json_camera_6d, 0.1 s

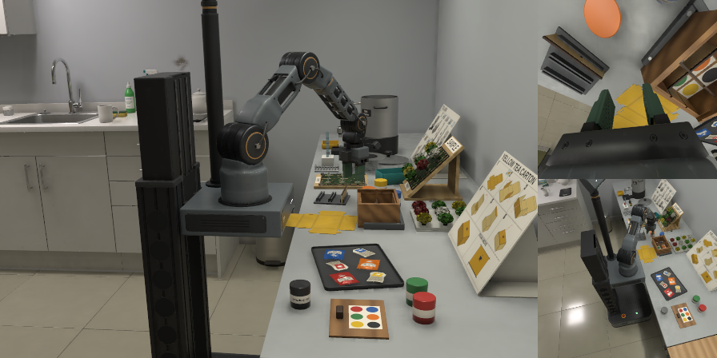R 301 -15 2018, 3 97 24, 63 17 -76, 45. Base. Camera 616, -3 -97 -25
{"arm": {"position": [0.301, -0.015, 2.018], "rotation": [0.779, -0.178, 0.601, 0.626, 0.169, -0.761], "gripper": 0.045}, "base": [0.000, 0.000, 0.000]}

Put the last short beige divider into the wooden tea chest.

{"arm": {"position": [0.292, -0.019, 2.041], "rotation": [0.672, -0.203, 0.712, 0.740, 0.139, -0.658], "gripper": 0.045}, "base": [0.000, 0.000, 0.000]}
